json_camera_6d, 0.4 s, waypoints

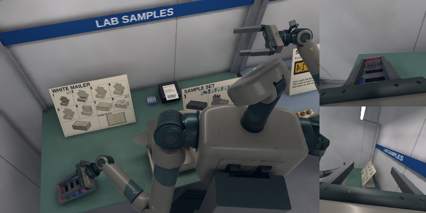R 345 -281 1094, -100 6 7, -1 -84 55, 128. L -477 407 1231, -84 54 11, -40 -74 54, 56. Base. Camera 1292, -2 -58 -81
{"right": {"position": [0.345, -0.281, 1.094], "rotation": [-0.087, -0.544, -0.835, -0.014, -0.837, 0.547], "gripper": 0.128}, "left": {"position": [-0.477, 0.407, 1.231], "rotation": [-0.372, -0.411, -0.832, -0.401, -0.738, 0.543], "gripper": 0.056}, "base": [0.000, 0.000, 0.000]}

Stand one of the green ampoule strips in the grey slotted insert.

{"right": {"position": [0.344, -0.281, 1.094], "rotation": [-0.088, -0.542, -0.836, -0.014, -0.838, 0.545], "gripper": 0.128}, "left": {"position": [-0.473, 0.402, 1.227], "rotation": [-0.372, -0.411, -0.832, -0.401, -0.737, 0.544], "gripper": 0.074}, "base": [0.000, 0.000, 0.000]}
